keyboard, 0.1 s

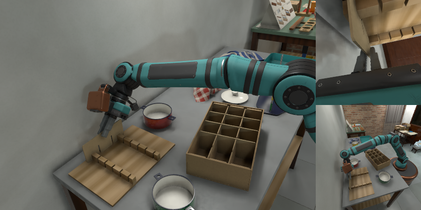R -237 568 719, -45 69 -57, 79 0 -62, 11. Camera 650, -4 54 84, 100 7 0

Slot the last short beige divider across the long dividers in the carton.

> x10
